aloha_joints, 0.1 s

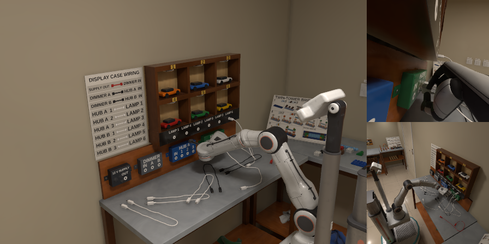R joints -4 27 91 -114 81 121, 785 -193 85, 53 -53 -66, -4 -79 61, 0, tips 25 52 154, 26 81 156, 9 64 89, -15 61 79, -32 59 72. Torso joints 290. Base. Camera -475 1135 835, 72 -62 -31, -66 -75 -4
[-0.075, 0.473, 1.590, -1.996, 1.415, 2.104, 0.00, 0.025, 0.052, 0.154, 0.026, 0.081, 0.156, 0.009, 0.064, 0.089, -0.015, 0.061, 0.079, -0.032, 0.059, 0.072, 0.290, 0.000, 0.000, 0.000]

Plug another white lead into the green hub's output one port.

[-0.075, 0.473, 1.590, -1.996, 1.414, 2.104, 0.00, 0.026, 0.059, 0.152, 0.027, 0.074, 0.153, 0.009, 0.064, 0.089, -0.014, 0.061, 0.079, -0.031, 0.059, 0.072, 0.290, 0.000, 0.000, 0.000]
